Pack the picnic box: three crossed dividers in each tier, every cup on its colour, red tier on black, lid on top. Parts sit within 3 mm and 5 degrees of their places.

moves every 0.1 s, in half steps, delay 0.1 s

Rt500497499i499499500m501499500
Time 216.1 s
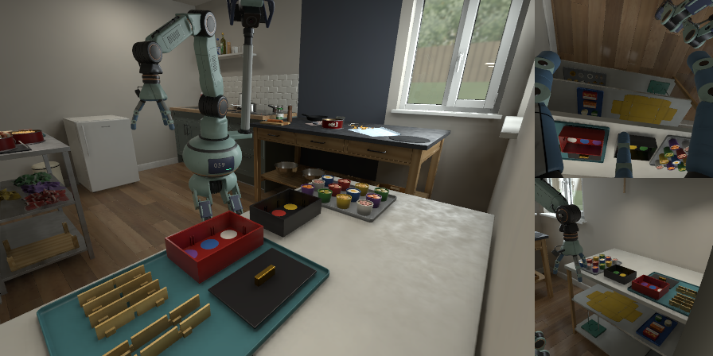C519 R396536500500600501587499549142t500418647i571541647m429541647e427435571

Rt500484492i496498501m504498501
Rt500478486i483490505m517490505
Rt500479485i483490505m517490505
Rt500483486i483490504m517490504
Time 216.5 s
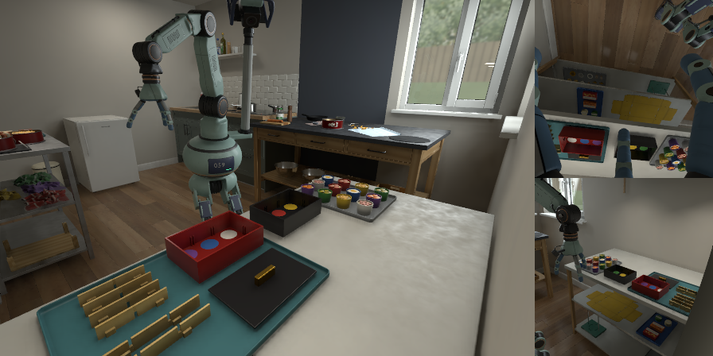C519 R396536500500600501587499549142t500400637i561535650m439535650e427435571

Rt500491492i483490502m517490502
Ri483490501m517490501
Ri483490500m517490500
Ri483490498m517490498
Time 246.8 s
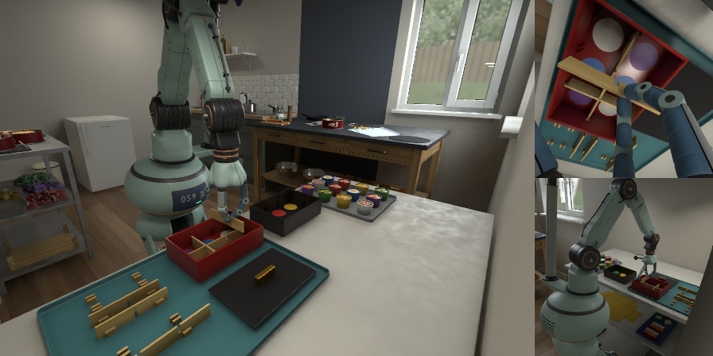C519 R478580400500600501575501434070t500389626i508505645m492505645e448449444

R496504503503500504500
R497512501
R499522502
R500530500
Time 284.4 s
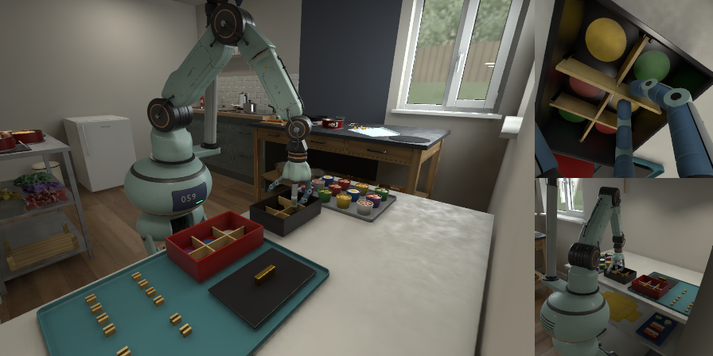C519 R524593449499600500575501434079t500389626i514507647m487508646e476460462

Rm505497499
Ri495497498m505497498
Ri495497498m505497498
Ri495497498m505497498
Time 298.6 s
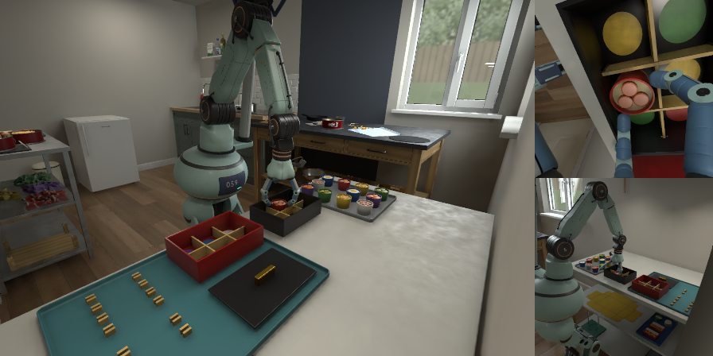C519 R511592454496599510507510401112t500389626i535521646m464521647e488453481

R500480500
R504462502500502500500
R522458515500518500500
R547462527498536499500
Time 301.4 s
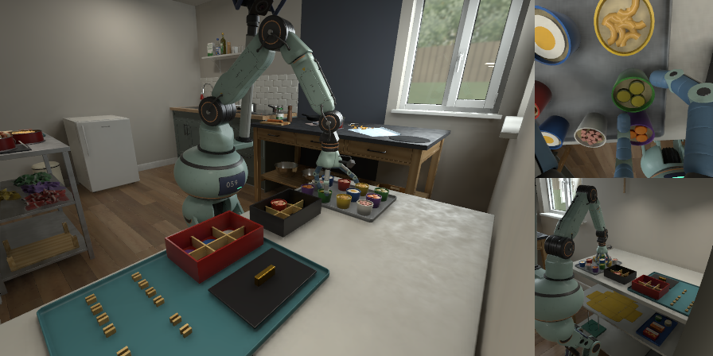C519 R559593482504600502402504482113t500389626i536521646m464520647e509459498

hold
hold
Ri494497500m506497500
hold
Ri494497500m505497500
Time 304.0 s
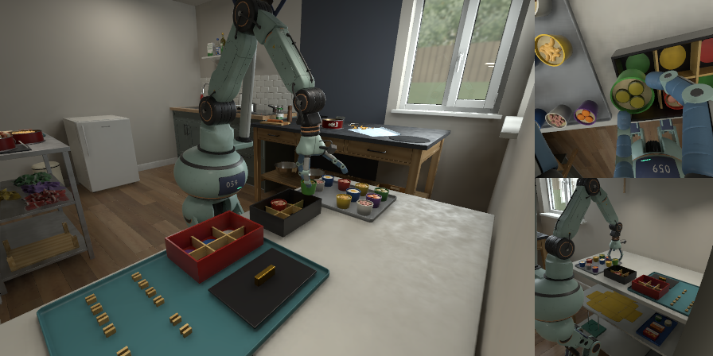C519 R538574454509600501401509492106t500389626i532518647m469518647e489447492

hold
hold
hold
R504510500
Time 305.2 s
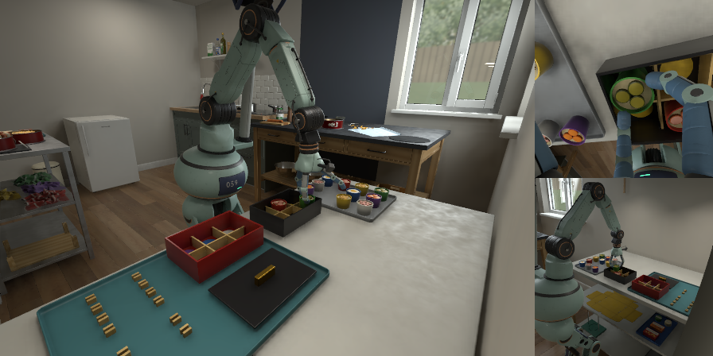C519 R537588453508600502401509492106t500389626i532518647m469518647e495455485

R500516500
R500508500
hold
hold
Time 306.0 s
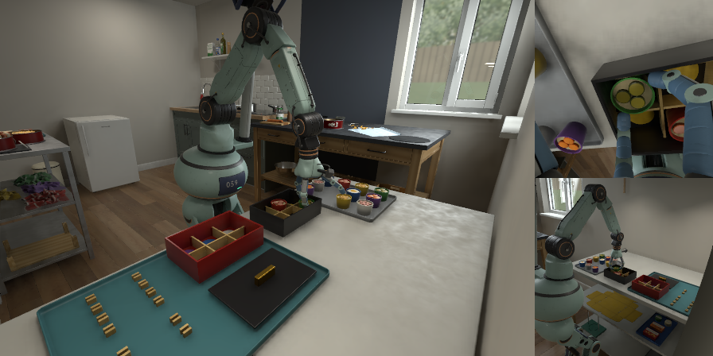C519 R537591453508600502401509492112t500389626i535520647m465520647e496457484

Ri501500500m499500500
R500500500i499499500m501499500
Ri498499499m501499499
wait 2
R500482500
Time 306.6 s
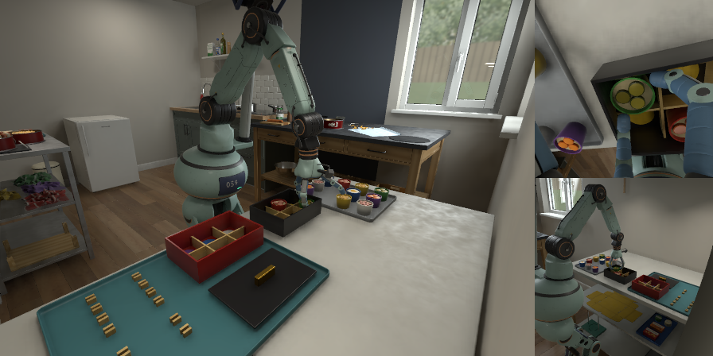C519 R537591453508600502401509492113t500389626i535521647m464521647e496457484

R502464501500498500500
R510458507500486500500
R521462512500472500500
R533474518499460502500
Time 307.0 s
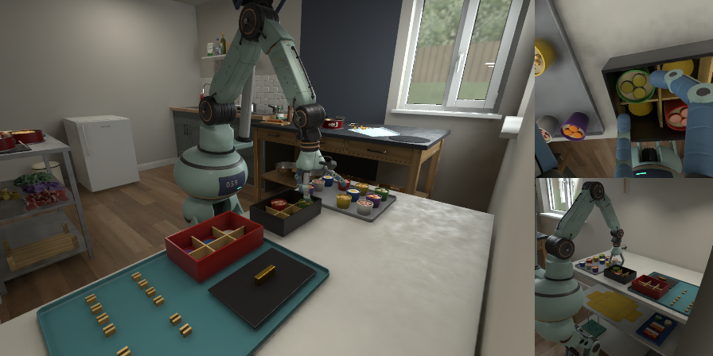C519 R539584454508600503402509485113t500389626i535521646m464521646e494453486

R541484522499452502500
R541490522499448502500
R539494521500450500500
R539496521500450500500
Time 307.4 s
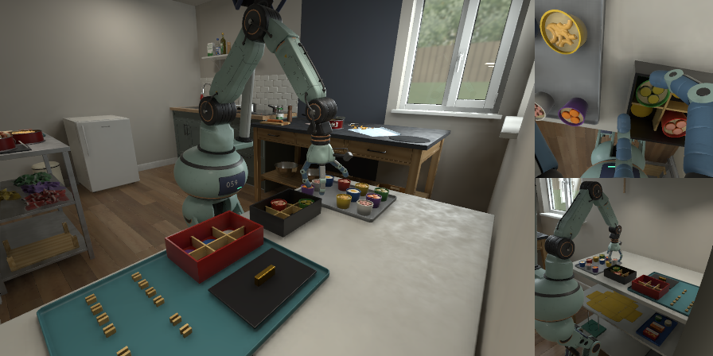C519 R547581458506600505413507451113t500389626i535521646m464521646e496453489

R537498520500448500500
R535500519500450500500
R535502519500450500500
R537502520497450501500
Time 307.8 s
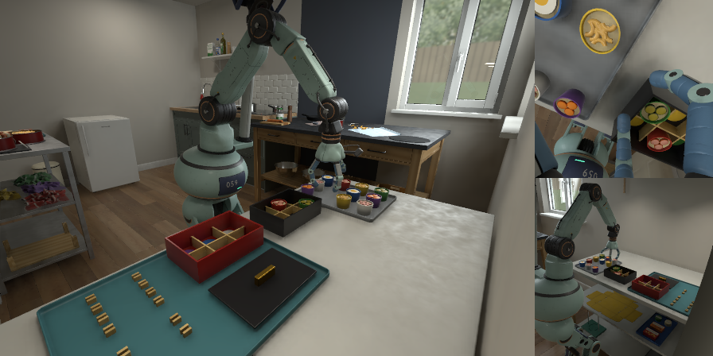C519 R555580463503600507439507421113t500389626i535521646m464521646e501455491

R536504522497450501500
R539508521500450500500
R539510521500450500500
R535514519500458500500
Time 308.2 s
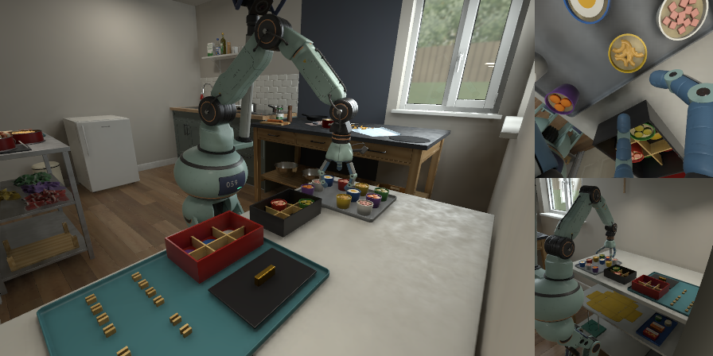C519 R563582468500600506473506404113t500389626i535521646m464521646e506459493

R531518519499464497500
R521520512499474497500
R512522508500482500500
R505514503
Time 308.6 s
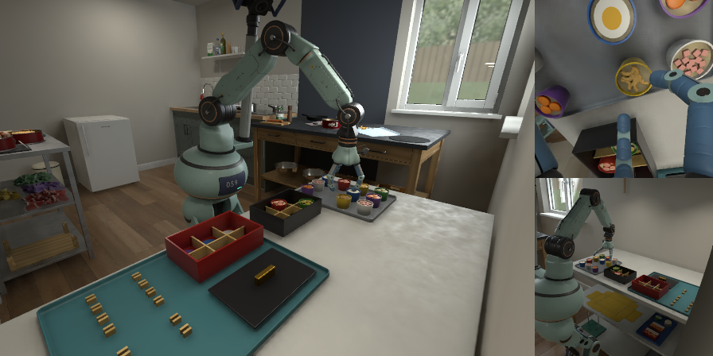C519 R569586471499600506498506400113t500389626i535521646m464521646e511463494

hold
hold
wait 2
R504514500
R508526502
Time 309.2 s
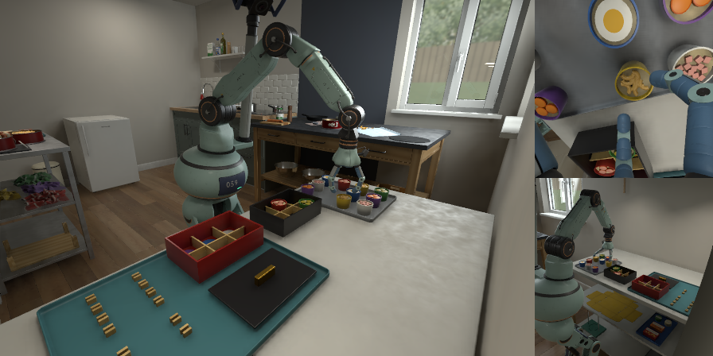C519 R569587471499600506500506400113t500389626i535521646m464521646e512464493

R506530501
R503528499
R500516500
hold
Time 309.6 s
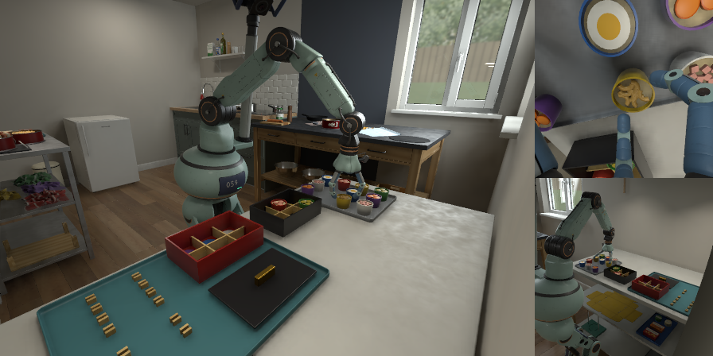C519 R570593472499600506500506400113t500389626i535521646m464521646e515468492

R500500500
hold
Ri495497500m505497500
hold
Ri495497500m505497500
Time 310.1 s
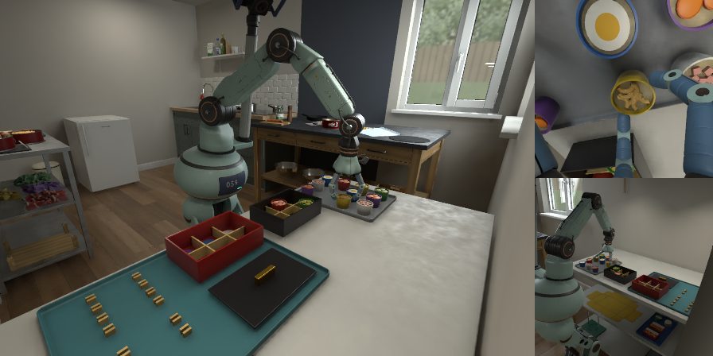C519 R571593472499600506500506400110t500389626i533519647m466519646e515469492

Ri495497500m505497500
Ri494497500m506498500
Ri493498500m507499500
Ri491499499m508499500
Ri490499498m510500499
Ri490501498m511500498
hold
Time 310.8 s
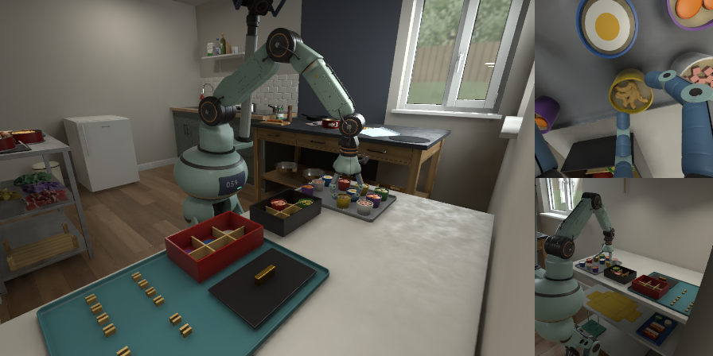C519 R571593472499600506500506400106t500389626i531517648m468517648e515469492

hold
R500482500
R497460501
R487440500500498500500
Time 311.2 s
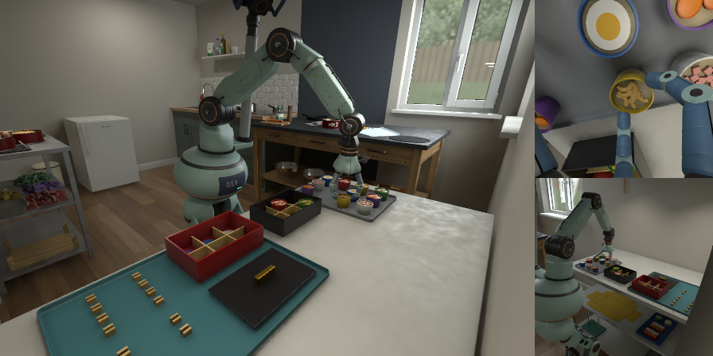C519 R570592472499600506500506400106t500389626i531518648m469518648e515468492

R469432496
R442440492503496499500
R416452490
R404468492502496501500
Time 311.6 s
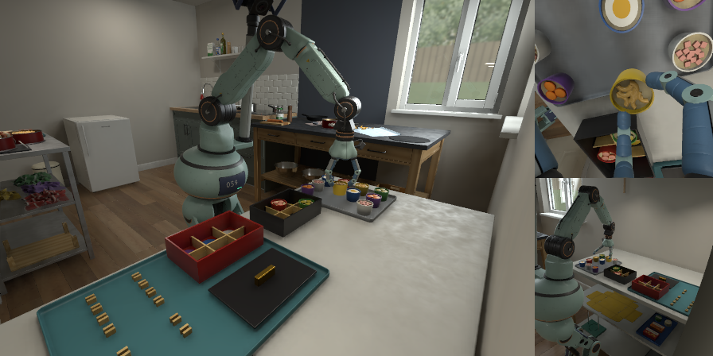C519 R563579471500600506502506400106t500389626i531518648m469518648e506458495

R401478490504496502500
R397486488504496502500
R399492489504496502500
R408500489503496504500
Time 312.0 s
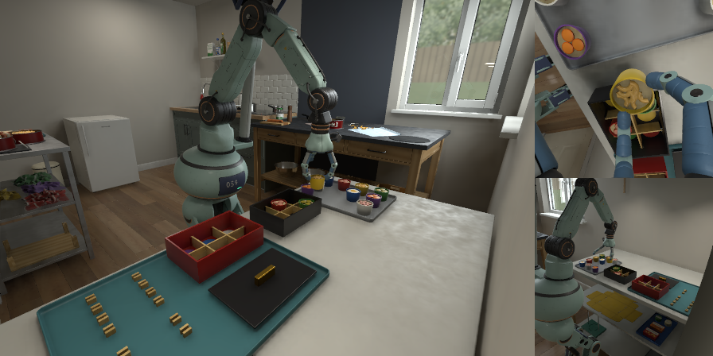C519 R542573468500600509505509400106t500389626i531518648m469518648e492447496

R420510490501496503500
R444518493
R466520497
R483516498502500501500
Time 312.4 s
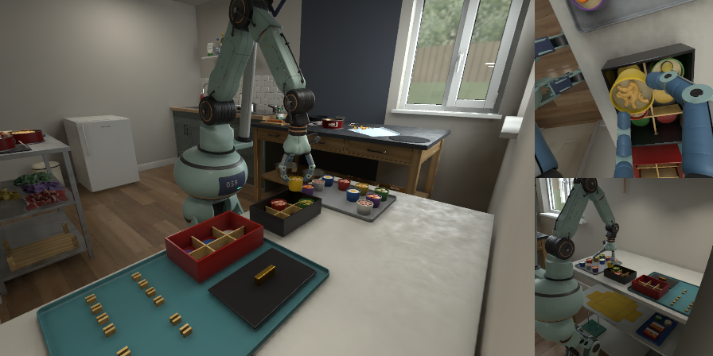C519 R524575466499600510507510401106t500389626i531519648m469518648e485444495

hold
hold
R502498501499500502500
hold
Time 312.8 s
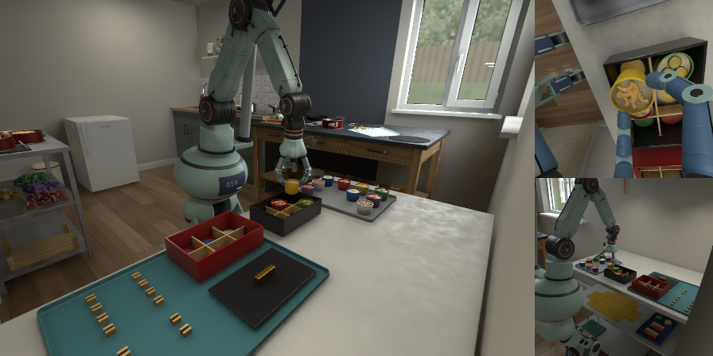C519 R522577466499599511507511401106t500389626i531519648m469518648e485444494

R500500500
R498502499
R498510499499500502500
R497520501500500504500
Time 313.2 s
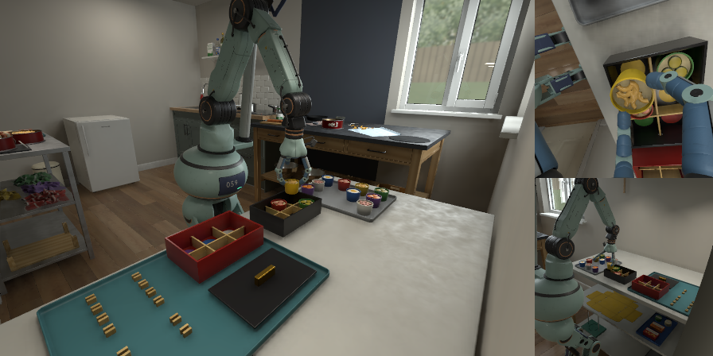C519 R522577466498599510507510401106t500389626i531519648m469518648e485445494

R499526502
R500530500
R500532500
R500534500
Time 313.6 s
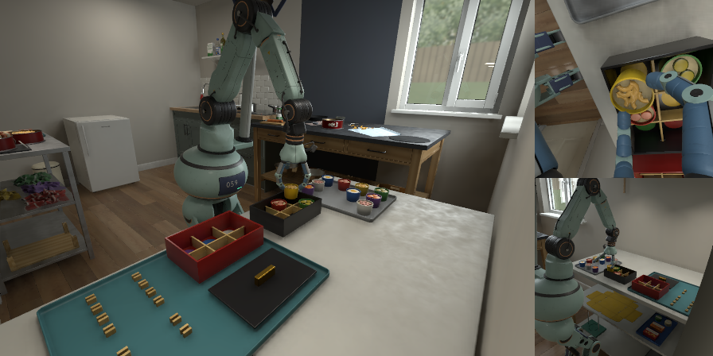C519 R522582466496599510507511401106t500389626i531519648m469518648e489447491

R499530502
R500524500
R500520500
R500516500
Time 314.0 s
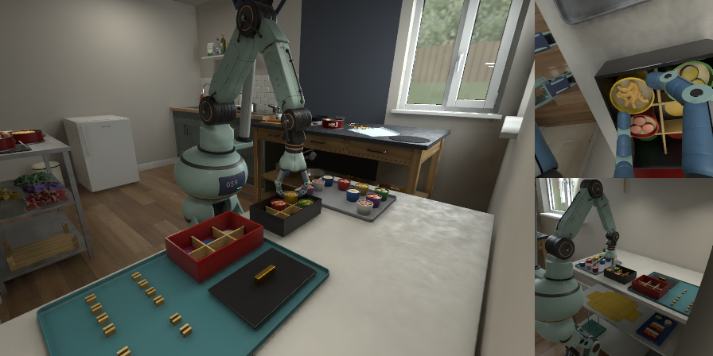C519 R522589466496599510507511401106t500389626i531519648m469518648e492451488

R500508500
hold
hold
Ri506503500m494503500
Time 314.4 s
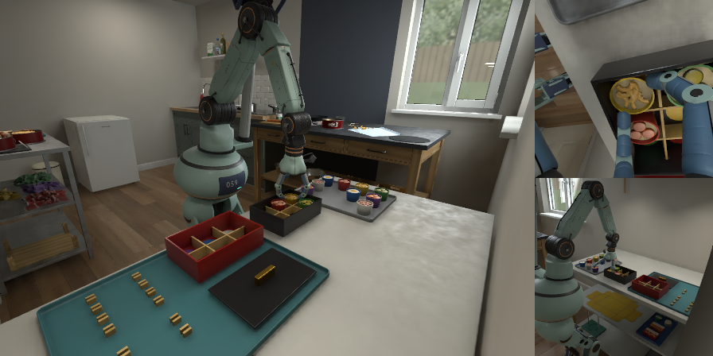C519 R522591466496599510507511401106t500389626i531518648m469518648e493452487

hold
Ri506504500m494504500
Ri503502500m497502500
Ri500500499m500500499
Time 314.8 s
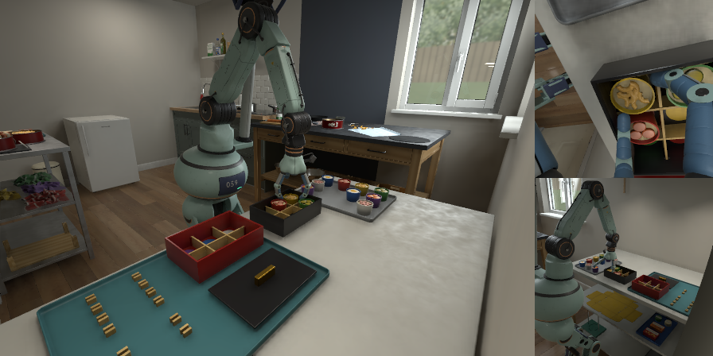C519 R522591466496599510507511401115t500389626i537522648m463521648e493452487

Ri499499499
Rm501499499
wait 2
R500480500
R504460502499498502500
R525452508499488502500
R554454513500476500500
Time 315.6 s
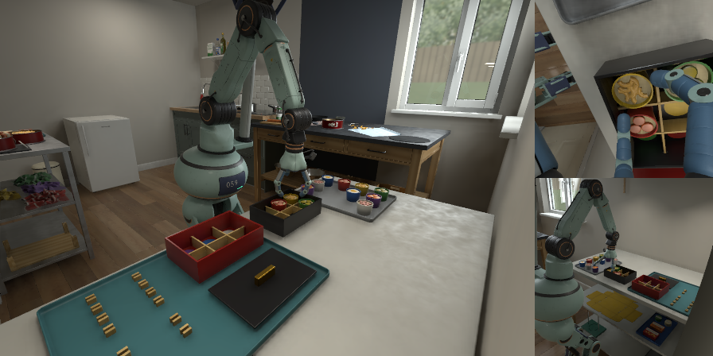C519 R522587466496599510508510401113t500389626i536521647m464521647e491450489

R583466516499462497500
R603480521499454497500
R609488523498448499500
R607492523499446497500
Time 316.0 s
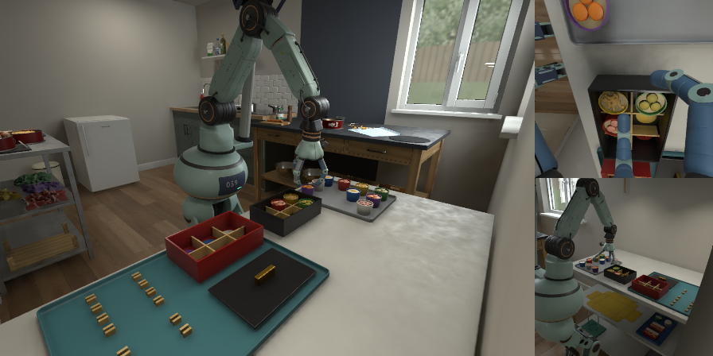C519 R538579470494600508533509406113t500389626i536521647m464521647e495450494

R601498520501446498500
R597500520501446498500
R599502521500446496500
R595504519500446496500
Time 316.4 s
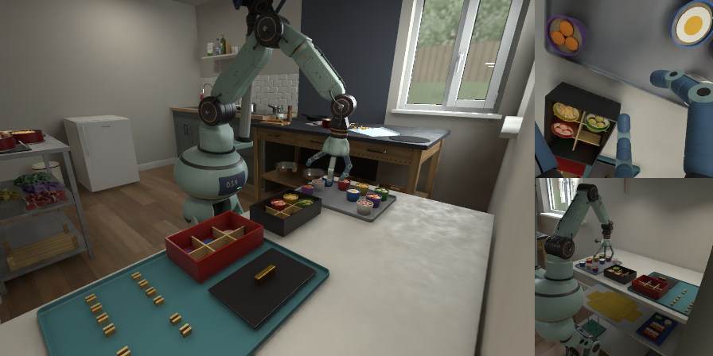C519 R561578475492600505569509428113t500389626i536521647m464521647e507458497

R597506520499446497500
R600510522499446497500
R603512521502446496500
R603514521502450496500
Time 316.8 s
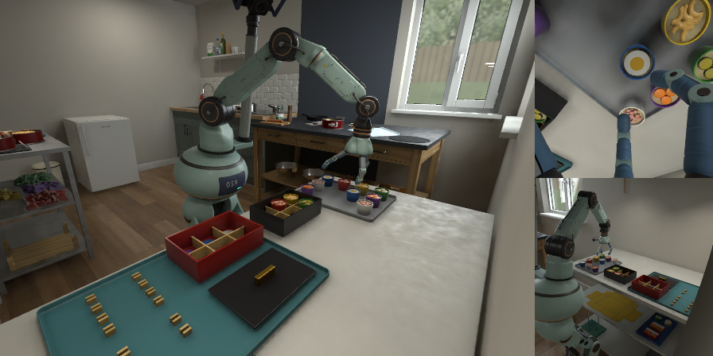C519 R583580479492600502592508462113t500389626i536521647m464521647e519469499

R595518519500458496500
R581522517499466497500
R555524511501478498500
R533526505501488498500
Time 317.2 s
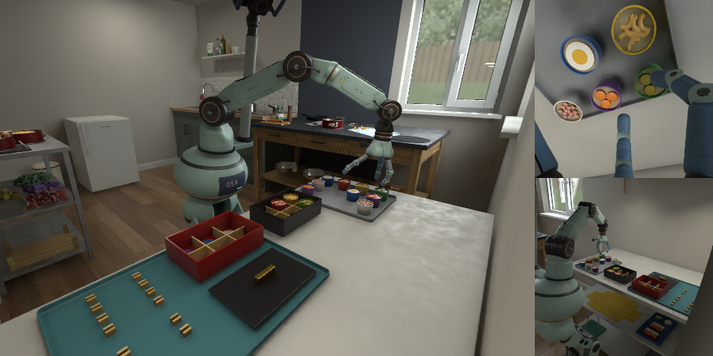C519 R603583484493600501600507495113t500389626i536521647m464521647e530486502

R516516503499494497500
hold
hold
hold
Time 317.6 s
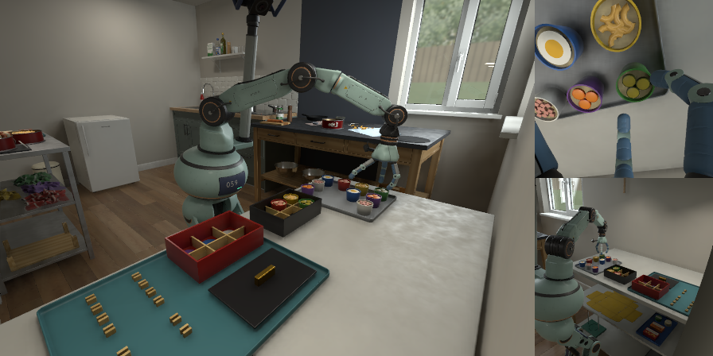C519 R608587485494600500600506501113t500389626i536521647m464521647e533492503

R504512502
R505526504
R502530505
R501526503
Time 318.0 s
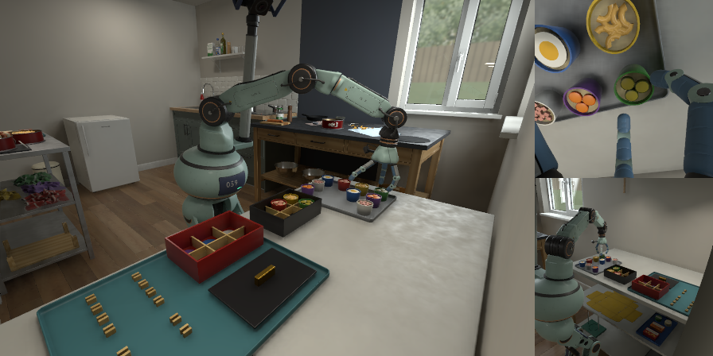C519 R608590485494600500600506501113t500389626i536521647m464521647e534494503

R500518500
hold
hold
hold
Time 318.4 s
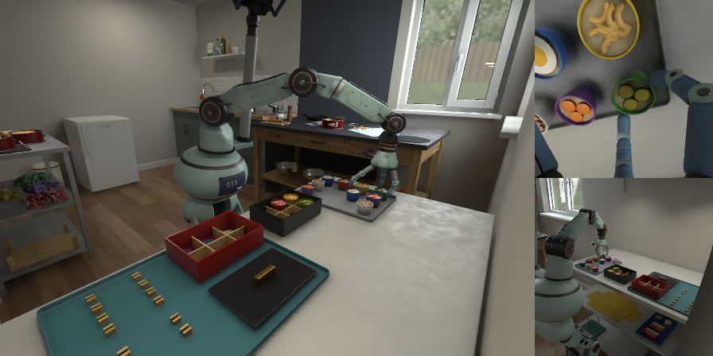C519 R608593486494600500600506500113t500389626i536521647m464521647e534496503

Ri494496500m506497500
hold
Rm506497500
Ri494497500m506497500
Ri493498499m507497499
Ri492498499m508497499
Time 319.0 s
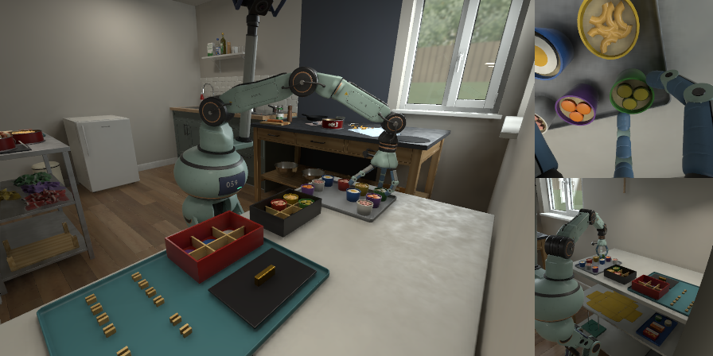C519 R608593486494600500600506500107t500389626i533518647m468518647e534496503

Ri490499498m509497498
Ri489499498m510498498
Ri489500498m510500498
hold
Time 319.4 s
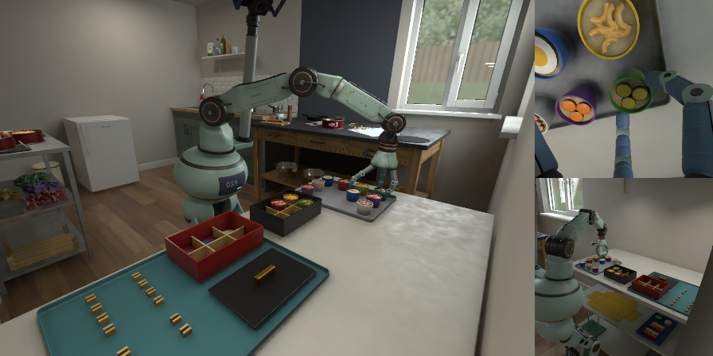C519 R608593486494600500600506500106t500389626i531517647m468516647e534496503

hold
R500480500
R496458498
R485442495
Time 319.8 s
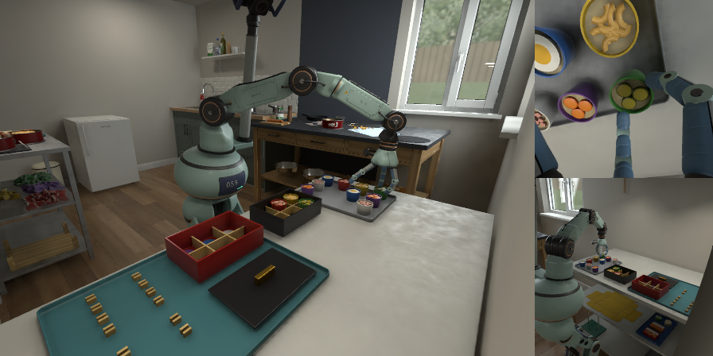C519 R608590486494600500600506500106t500389626i531518647m469517647e534495503

R466436488
R441442476
R419458465502498501500
R406470461501498503500
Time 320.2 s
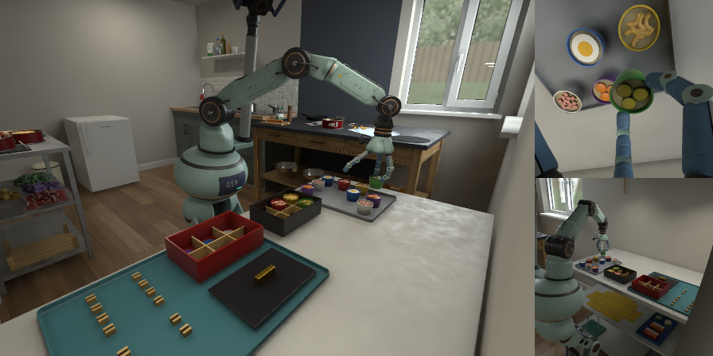C519 R599578482495600500600505501106t500389626i531518647m469517647e528481502

R402478459
R404484460501498503500
R404486460501498503500
R404488460499498502500
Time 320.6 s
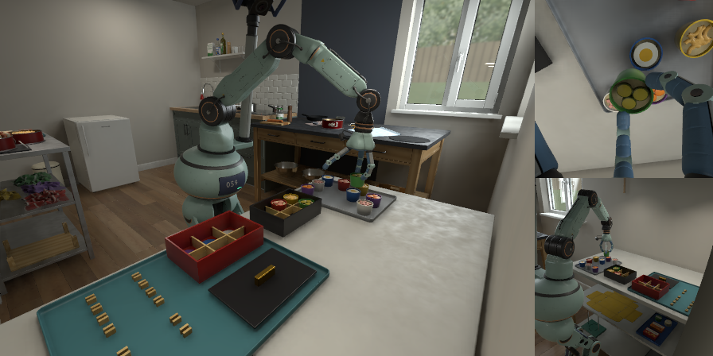C519 R578574473494600501600506502106t500389626i531518647m469517647e515465498

R402490459498498504500
R402492459500498504500
R404494460501498503500
R403496458499498502500
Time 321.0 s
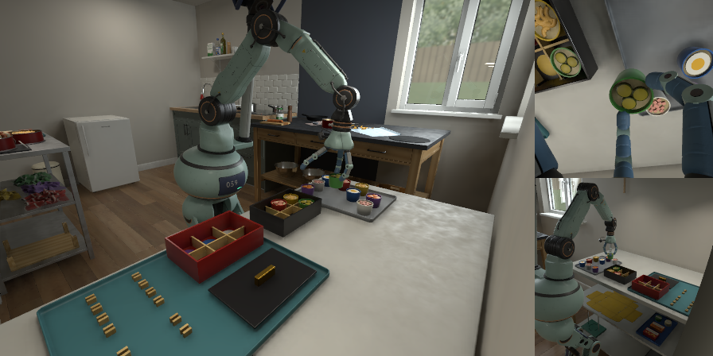C519 R556572463493600501600507504106t500389626i531518647m469517647e503455495

R402498459499496502500
R402500459
R402500459500498504500
R404502460
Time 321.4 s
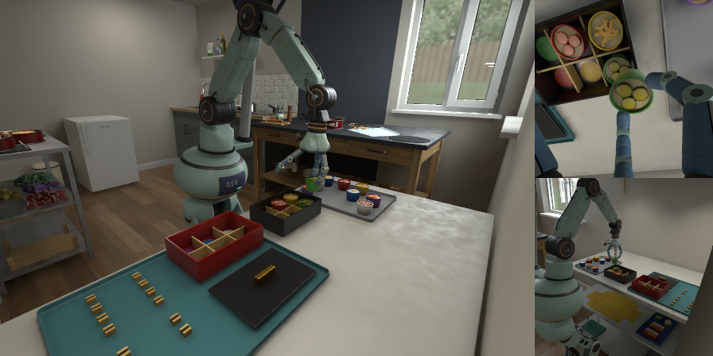C519 R535572454493600501600507506106t500389626i531518647m469517647e492449493

R404504460
R404506460499498502500
R404508460
R413510465499498502500
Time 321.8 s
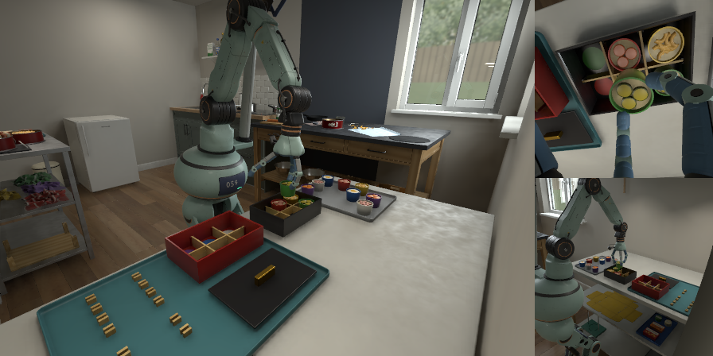C519 R513573445492600501599508507106t500389626i531518647m469517647e483446490

R424512470
R442516477498500504500
R465518485
R486512493
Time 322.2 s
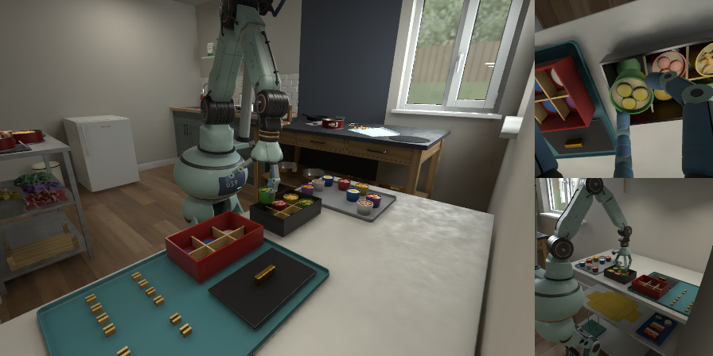C519 R498576439491600500599509508106t500389626i531518647m469517647e478445486

hold
R500500500
hold
hold
R504508497
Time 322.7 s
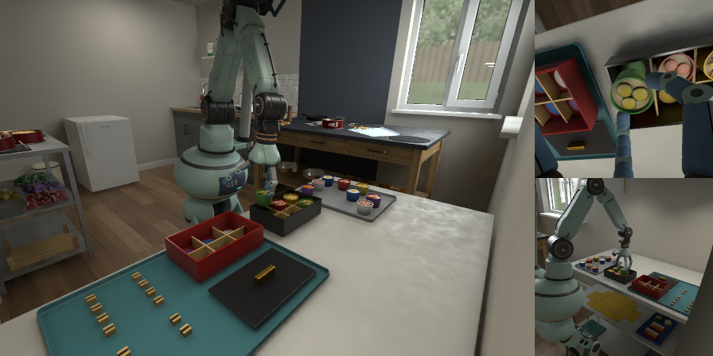C519 R497577438490600500599510508106t500389626i531518647m469517647e478446485

R504518497498498499500
R504528497
R501532498498500499500
R500532500
